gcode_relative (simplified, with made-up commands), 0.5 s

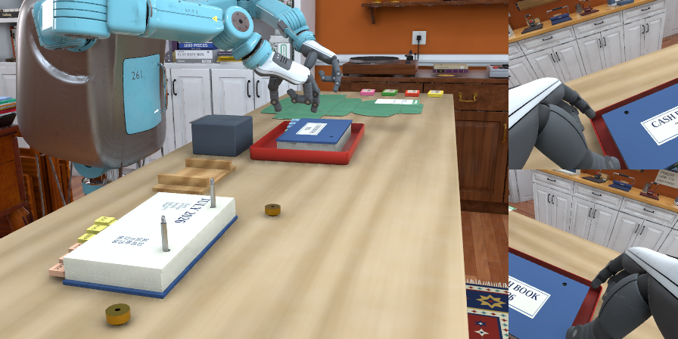R 584 -158 121, 0 47 -88, 100 -2 0, 42, tips 15 8 124, 15 85 125, 6 44 75. L 585 149 123, 0 -47 -88, -100 1 0, 42, tips 15 -8 124, 15 -86 125, 6 -44 74. Base. Camera 824 -1281 309, -28 92 -27, 96 28 -2

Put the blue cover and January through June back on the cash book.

T1 G91 G1 X1.7 Y1.3 Z-17.0 A0.0 B0.0 C0.0 S41.9
T2 G91 G1 X0.9 Y0.2 Z-17.0 A0.0 B0.0 C0.0 S41.6
M100 (base) 0.0 0.3 0.0
